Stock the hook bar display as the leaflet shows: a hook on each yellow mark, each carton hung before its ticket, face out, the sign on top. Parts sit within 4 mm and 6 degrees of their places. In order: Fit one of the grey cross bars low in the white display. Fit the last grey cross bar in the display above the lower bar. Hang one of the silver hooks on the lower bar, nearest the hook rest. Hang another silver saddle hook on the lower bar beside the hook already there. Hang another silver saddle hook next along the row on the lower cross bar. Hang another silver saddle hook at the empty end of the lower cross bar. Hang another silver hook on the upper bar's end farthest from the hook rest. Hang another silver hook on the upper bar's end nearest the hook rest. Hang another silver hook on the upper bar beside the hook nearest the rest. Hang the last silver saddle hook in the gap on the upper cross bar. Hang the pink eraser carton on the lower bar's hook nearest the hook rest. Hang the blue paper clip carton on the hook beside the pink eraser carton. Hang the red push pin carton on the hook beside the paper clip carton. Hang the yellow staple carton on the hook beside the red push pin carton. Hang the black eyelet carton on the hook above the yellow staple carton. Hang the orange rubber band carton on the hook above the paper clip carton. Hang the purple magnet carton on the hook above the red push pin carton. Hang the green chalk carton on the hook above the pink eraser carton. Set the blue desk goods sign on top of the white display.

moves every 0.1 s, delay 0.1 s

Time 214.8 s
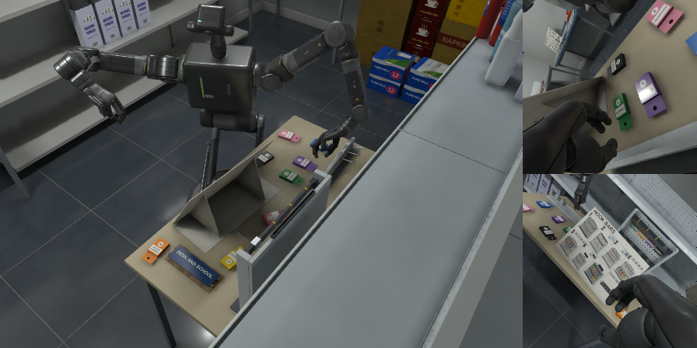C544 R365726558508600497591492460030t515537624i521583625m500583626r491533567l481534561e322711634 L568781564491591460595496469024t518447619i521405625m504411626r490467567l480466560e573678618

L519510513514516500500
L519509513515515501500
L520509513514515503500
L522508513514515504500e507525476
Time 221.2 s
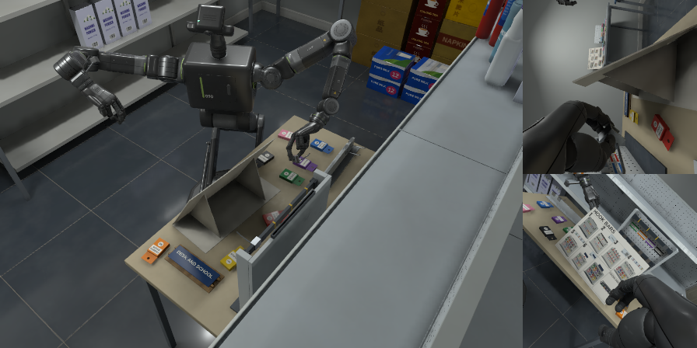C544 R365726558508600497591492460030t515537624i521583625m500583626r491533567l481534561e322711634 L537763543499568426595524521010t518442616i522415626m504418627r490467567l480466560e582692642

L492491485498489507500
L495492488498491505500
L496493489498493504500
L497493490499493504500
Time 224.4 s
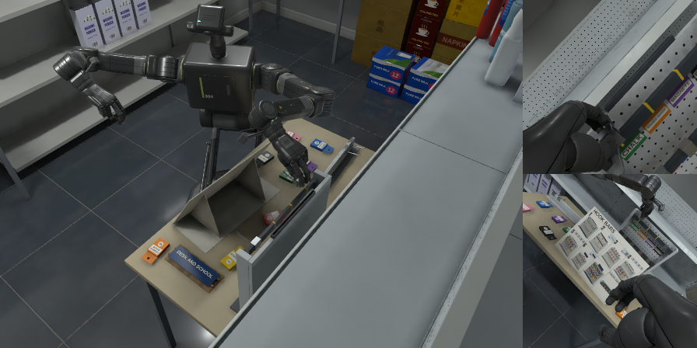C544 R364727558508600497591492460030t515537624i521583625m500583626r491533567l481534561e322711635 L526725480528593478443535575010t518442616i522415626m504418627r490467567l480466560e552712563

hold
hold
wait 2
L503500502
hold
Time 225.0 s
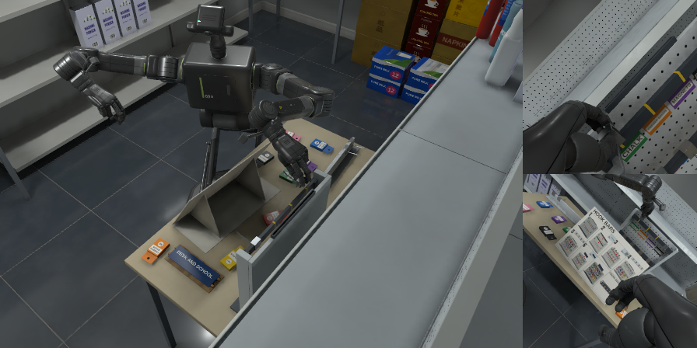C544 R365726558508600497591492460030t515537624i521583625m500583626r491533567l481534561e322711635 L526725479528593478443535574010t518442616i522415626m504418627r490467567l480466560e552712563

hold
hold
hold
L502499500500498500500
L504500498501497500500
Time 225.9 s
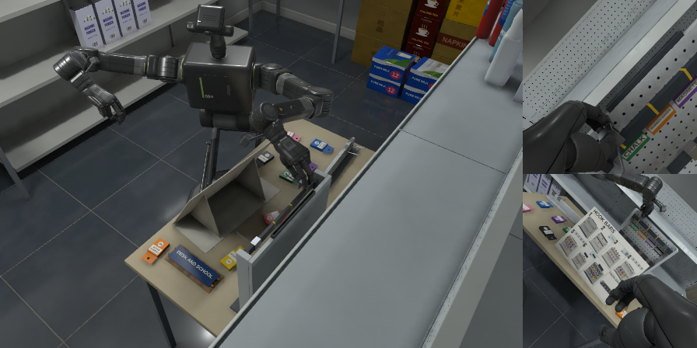C544 R365727558508600497591492460030t515537624i521583625m500583626r491533567l481534561e322711635 L528726478529594480440534572010t518442616i522415626m504418627r490467567l480466560e551713562

L505501498500498500500
L504502498
L504503498
L503504499
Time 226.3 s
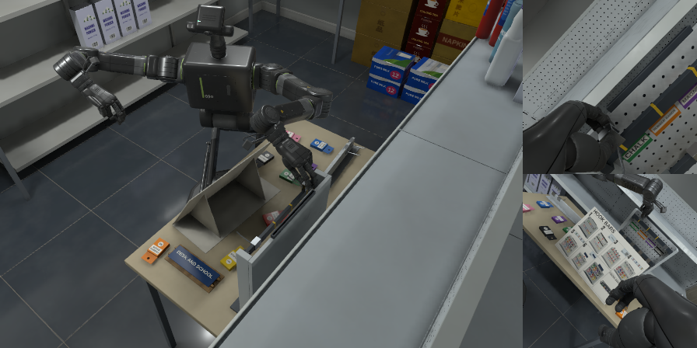C544 R365726558508600497591492460030t515537624i521583625m500583626r491533567l481534561e322711635 L530727477529594481437534570010t518442616i522415626m504418627r490467567l480466560e550713562

L503505500
L502507500t502497497
L502507501
L502506501t503496497
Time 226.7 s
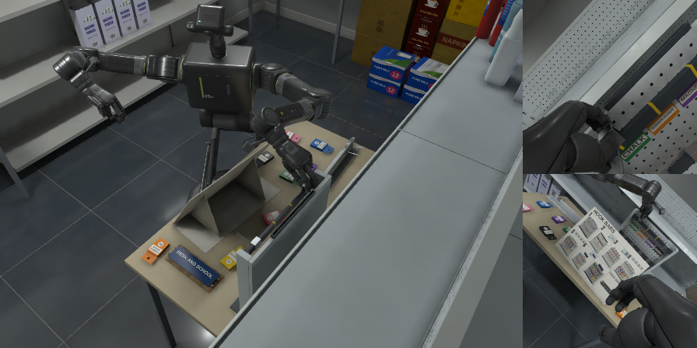C544 R364726558508600497591491459030t515537624i521583625m500583626r491533567l481534561e322711635 L530729477530594481437534570010t518442617i522416626m504419627r490467567l480466560e550714561

L501505502t502493496i500506500m500503500
L500505502
L500505502
L500505502
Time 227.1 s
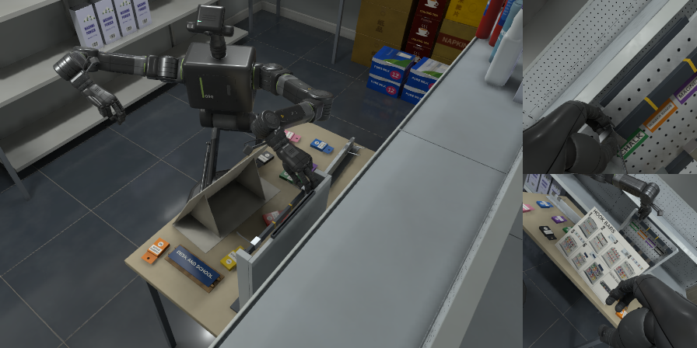C544 R365726558508600497591492460030t515537624i521583625m500583626r491533567l481534561e322711635 L530732477530594481437534570011t520445617i522418627m504420627r490467567l480466560e551715562

hold
hold
hold
Lt498507504i500493500m500492500
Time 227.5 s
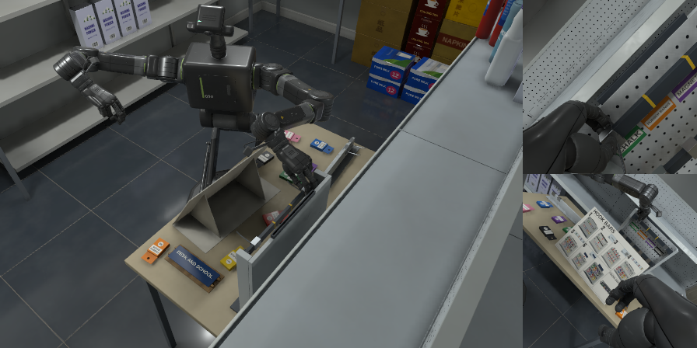C544 R365726558508600497591492460030t515537624i521583625m500583626r491533567l481534561e322711635 L530733477530594481437534570011t520444617i522417627m504420627r490467567l480466560e552716562

Lt496513506i500490500m500491501
Lt495517507i500490499m500490501
Lt498507502i500490498m500495499
L501500501t499505502i500497500m500499499
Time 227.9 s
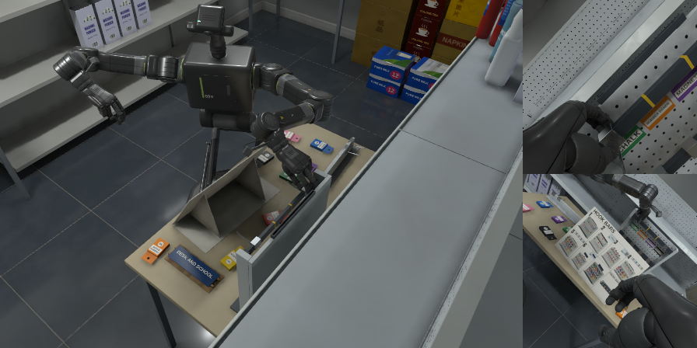C544 R365726558508600497591492459030t515537624i521583625m500583626r491533567l481534561e322711635 L530733477530594481437534570026t517451621i522408627m504411628r490467567l480466560e552716562

Lt500501500m500501498
Lt501498499i500503501m500503499
Lt502497498m500502500
Lt502496498m500500501
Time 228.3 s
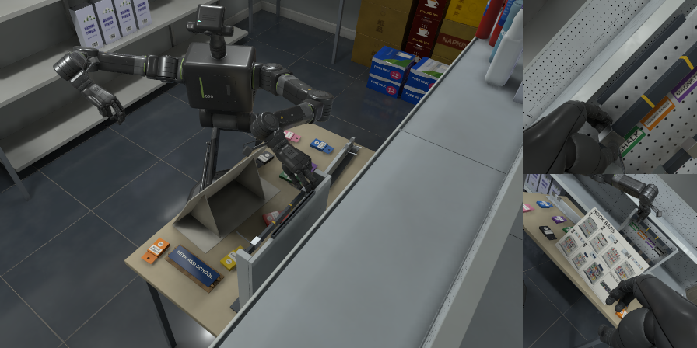C544 R364726558508600497591492460030t515537624i521583625m500583626r491533567l481534561e322711635 L530733477530594481437534570028t517451620i522405626m504411626r490467567l480466560e551716561

Lt502496498
Lt500499500i499500499m500499499
Lt499501501i499499499
Li499499499m500499499
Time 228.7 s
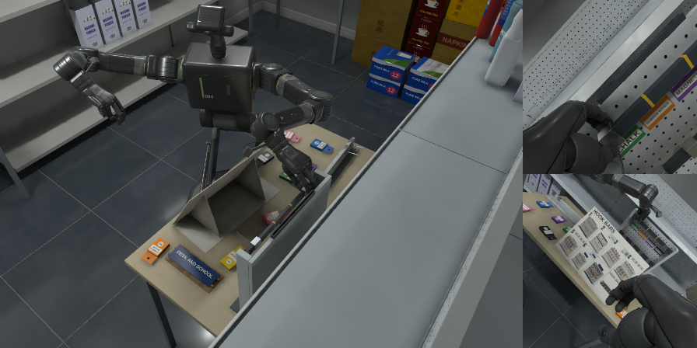C544 R365726558508600497591492460030t515537624i521583625m500583626r491533567l481534561e322711635 L530733477530594481437534570023t519447618i522406626m504412627r490467567l480466560e552716562

L500494502t499501501
L499486503
L493480507
L484480513
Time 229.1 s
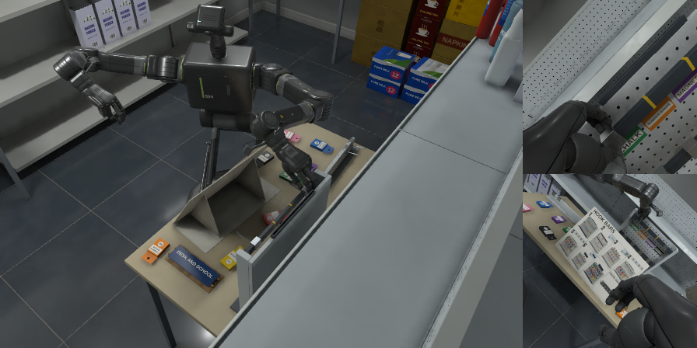C544 R365726558508600497591492460030t515537624i521583625m500583626r491533567l481534561e322711635 L530731477530594481437534570026t518449620i521406625m504411625r490467567l480466560e551715561

L481487520499502500500e500491502
L486497525497507500500
L496506529495512499500
L504513530493516499500
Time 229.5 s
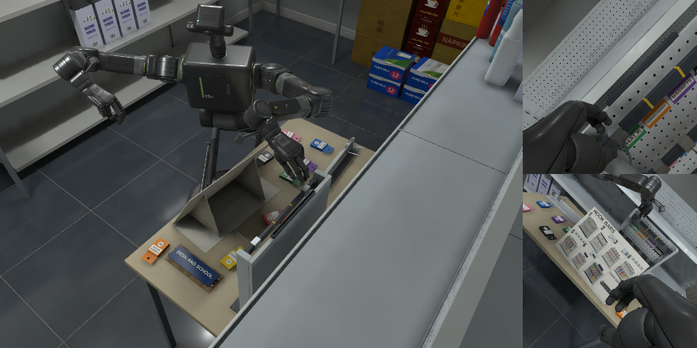C544 R364726558508600497591491460030t515537624i521583625m500583626r491533567l481534561e322711635 L523726484529593478440536572026t518449620i521406625m504411625r490467567l480466560e552713563

L509517530492518498500
L511519530492518496500
L510520531493518495500
L510520531493518493500
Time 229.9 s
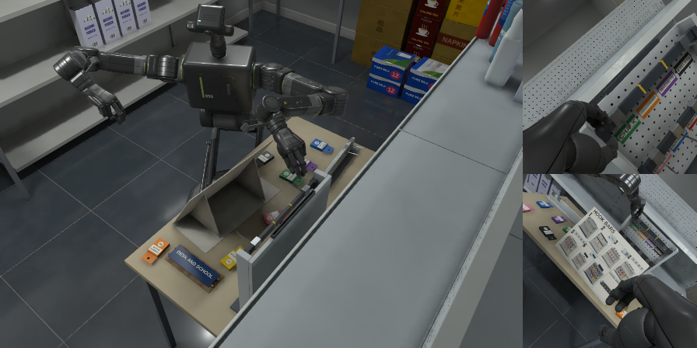C544 R365726558508600497591492460030t515537624i521583625m500583626r491533567l481534561e322711635 L526732495525589462459546579026t518449620i521406625m504411625r490467567l480466560e569720574

L511520530494518492500
L512520529495518491500
L512520528496518490500
L512520527497517489500
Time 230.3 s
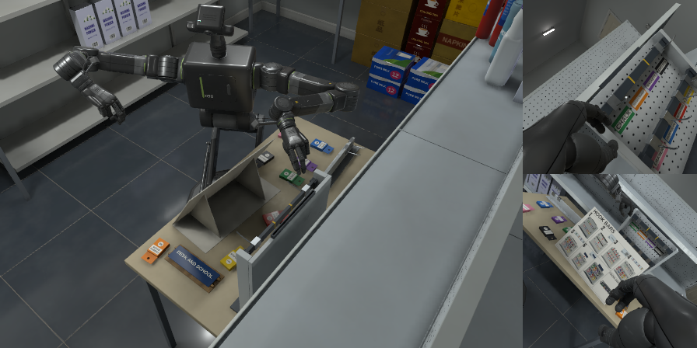C544 R365726558508600497591492460030t515537624i521583625m500583626r491533567l481534561e322711634 L530740506523582448485556582026t518449620i521406625m504411625r490467567l480466560e582727591

L513519526498516488500
L513519525499516487500
L513518525499516487500
L513518524500516487500
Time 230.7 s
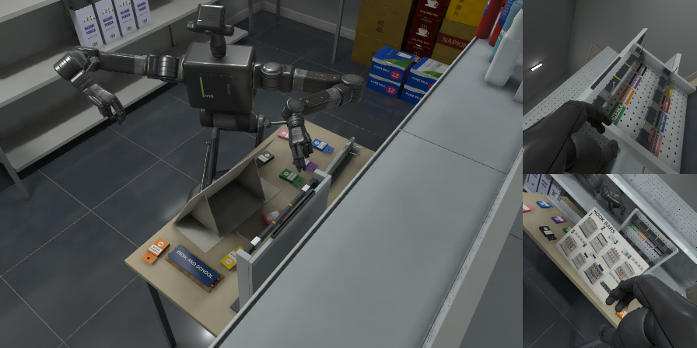C544 R365726558508600497591492460030t515537624i521583625m500583626r491533567l481534561e322711635 L535748516524576440513559580026t518449620i521406625m504411625r490467567l480466560e591730611

L513518522501516487500e506503550
L514517521502516486500e502504547
L514517521503516487500
L514516521503515487500
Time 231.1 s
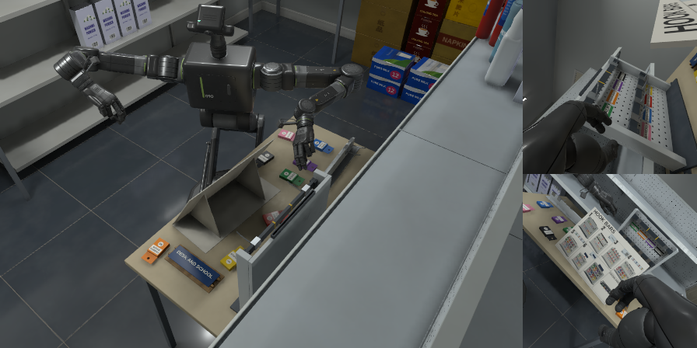C544 R365726558508600497591492459030t515537624i521583625m500583626r491533567l481534561e322711634 L540755525524572435541553574026t518449620i521406625m504411625r490467567l480466560e593731631

L514517520504515487500
L514516519504515487500
L515515518504515487500
L515514518504515487500
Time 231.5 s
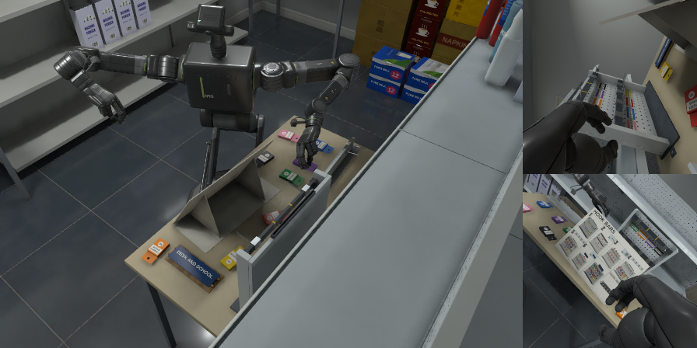C544 R365726558508600497591492460030t515537624i521583625m500583626r491533567l481534561e322711634 L546762533524571434564540566026t518449620i521406625m504411625r490467567l480466560e592727646

L514513517504514488500
L513511515504513490500
L513512515504514490500
L514513516505515490500
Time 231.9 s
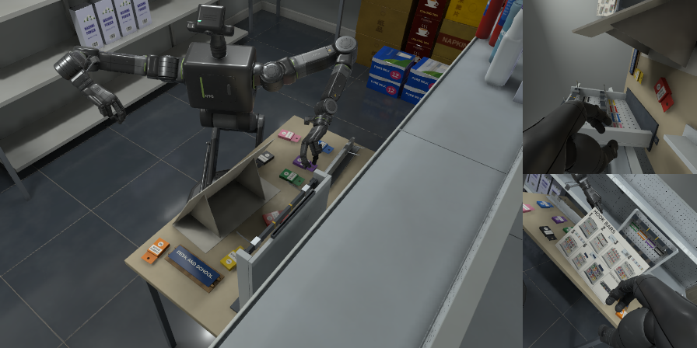C544 R365726558508600497591492460030t515537624i521583625m500583626r491533567l481534561e322711634 L551767540522571433581525553026t518449620i521405625m504411625r490467567l480466560e588709651

L515514518506516489500
L516514519507517489500
L517513519507517490500
L518513519508517491500
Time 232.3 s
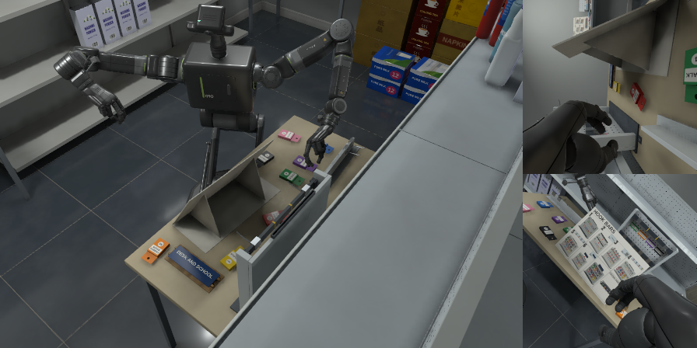C544 R365726558508600497591492460030t515537624i521583625m500583626r491533567l481534561e322711634 L557772547519572433593509535026t518449620i521405625m504411625r490467567l480466560e580689645

L518513519508517492500
L518512519508518492500
L519511519509518493500
L519510519509517494500
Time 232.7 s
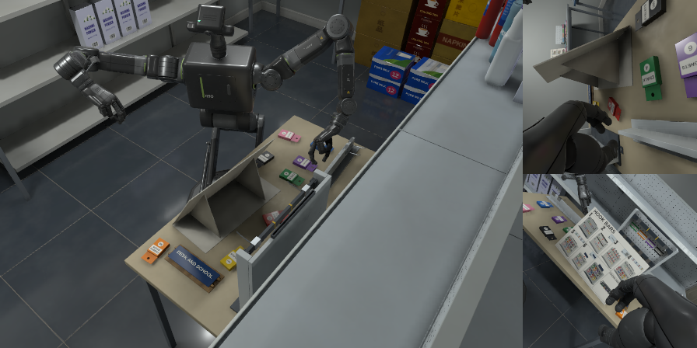C544 R365726558508600497591492460030t515537624i521583625m500583626r491533567l481534561e322711634 L564778555512577437599495512026t518449620i521405625m504411625r490467567l480466560e575680636

L519510518510517495500
L520510518510518496500
L520510518511518497500
L520509519511517498500
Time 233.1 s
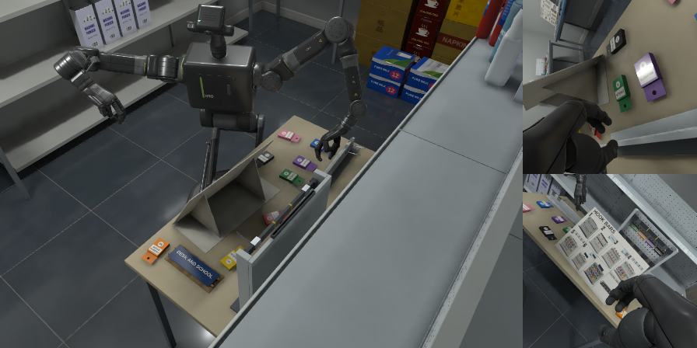C544 R365726558508600497591492460030t515537624i521583625m500583626r491533567l481534561e322711634 L571782563503584446598488486026t518449620i521405625m504411625r490467567l480466560e574678627

L520508519512517499500
L520507519512517500500
L520507518513516501500
L520506517513515502500
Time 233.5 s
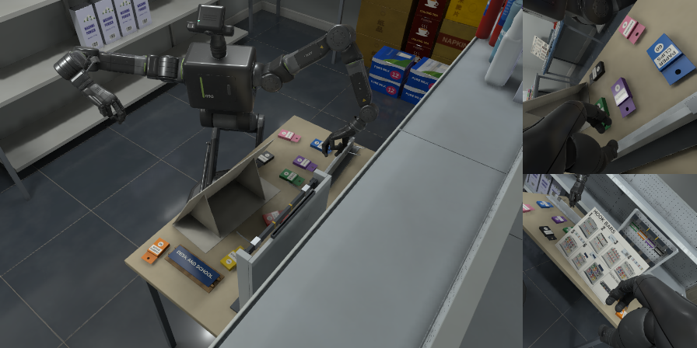C544 R365726558508600497591492460030t515537624i521583625m500583626r491533567l481534561e322711634 L579786571493591460592490461026t518449620i521405625m504411625r490467567l480466560e575681619

L520506518514515503500e506518476
L520505518514514504500
L519505518515514504500
L519504517516513505500
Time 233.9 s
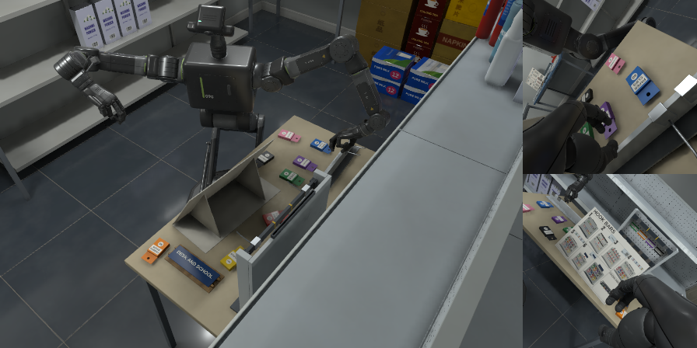C544 R365726558508600497591492459030t515537624i521583625m500583626r491533567l481534561e322711634 L587788579482596480582503442026t518449620i521405625m504411625r490467567l480466560e577688610

L519504517516512505500
L519503517516511506500
L517502516515510506500
L514502513513508505500
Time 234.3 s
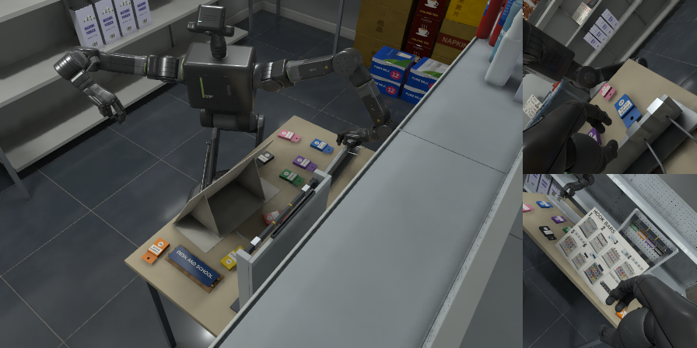C544 R365726558508600497591492460030t515537624i521583625m500583626r491533567l481534561e322711634 L594790587474596505570523432026t518449620i521405625m504411625r490467567l480466560e581699603

L509501509509505503500
L504500505505503502500
hold
hold
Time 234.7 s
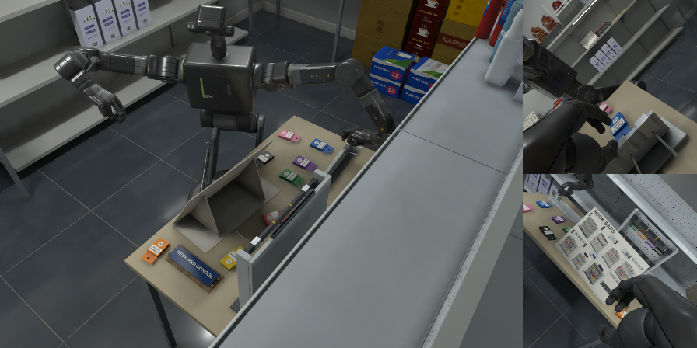C544 R365726558508600497591492460030t515537624i521583625m500583626r491533567l481534561e322711634 L599791592469593520563536431026t518449620i521405625m504411625r490467567l480466560e583707600

hold
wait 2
L498499499
hold
L498499499
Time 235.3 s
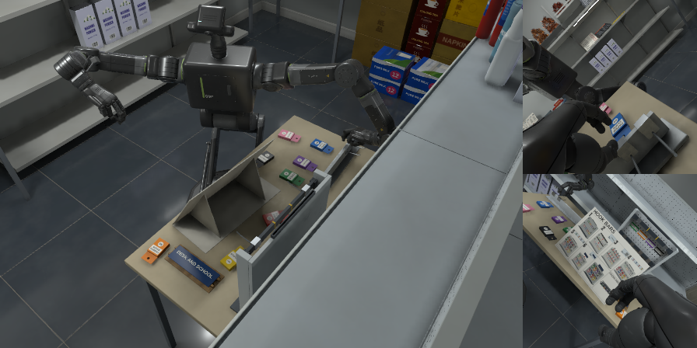C544 R365726558508600497591492460030t515537624i521583625m500583626r491533567l481534561e322711634 L598791592469593521562536431026t518449620i521405625m504411625r490467567l480466560e583707600

hold
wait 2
L497507501500500499500
L495515502
L496518502
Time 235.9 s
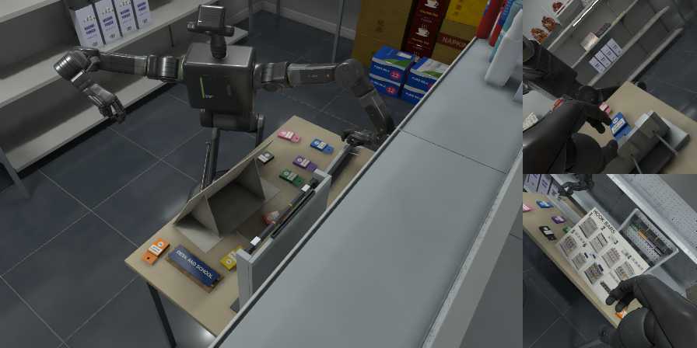C544 R365726558508600497591492460030t515537624i521583625m500583626r491533567l481534561e322711634 L598792592470593521562536431026t518449620i521405625m504411625r490467567l480466560e583707600

L498516501
L499514500
L499512500
L500507501
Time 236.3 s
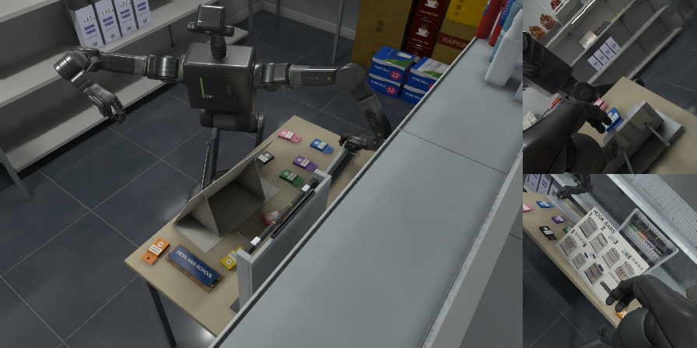C544 R365726558508600497591492460030t515537624i521583625m500583626r491533567l481534561e322711634 L597799592470593521563536431026t518449620i521405625m504411625r490467567l480466560e584711601

L500503501
hold
hold
Lt500497498i500506500m500508500
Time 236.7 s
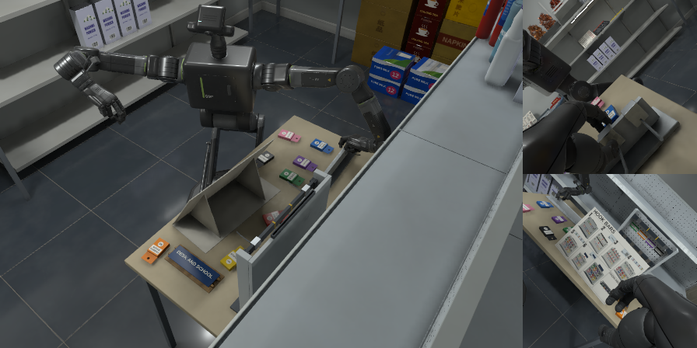C544 R365726558508600497591492460030t515537624i521583625m500583626r491533567l481534561e322711634 L597801592470593521563535431025t518449620i521405625m504411625r490467567l480466560e585713601

Li501510501
Lt502491494i500510500m500507500
Lt502490494i500510500m500507500
Lt503487492i500510499m500507500
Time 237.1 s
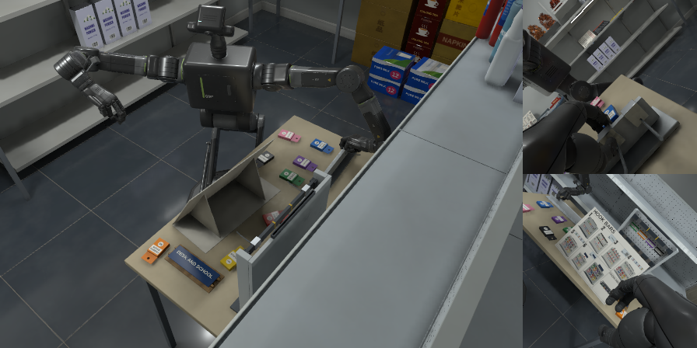C544 R365726558508600497591492460030t515537624i521583625m500583626r491533567l481534561e322711634 L597801592470593521563535431013t519445617i522415626m504418626r490467567l480466560e585713601

Lt503485491i500510499
Lt502484491m500507500
Lt502484490i500510499
Lt501483489m500507499
Lt501483489
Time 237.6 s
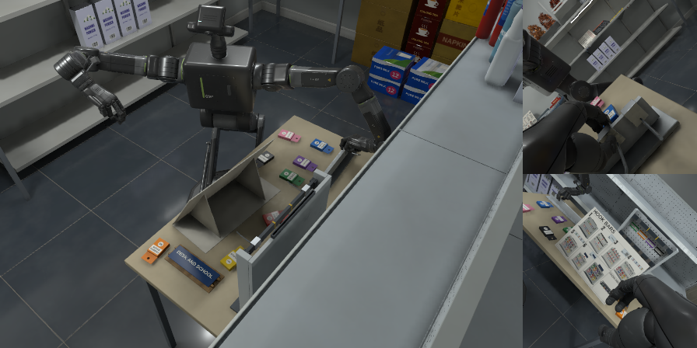C544 R365726558508600497591492460030t515537624i521583625m500583626r491533567l481534561e322711634 L597801592470593520563535431010t519443617i522416625m504420627r490467567l480466560e585713601

Lt500482488
hold
hold
L499487500e495488498
L498475500499500500500e493478498
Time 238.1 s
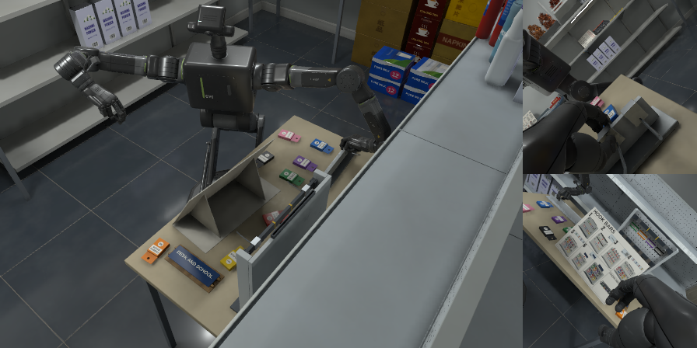C544 R365726558508600497591492460030t515537624i521583625m500583626r491533567l481534561e322711634 L597801592470593520563535431010t519443617i522416625m503420627r490467567l480466560e585713601

L495469497498499499500e491472499
L491471492497498499500e491474500
L481477480494495497500
L472482469489491495500
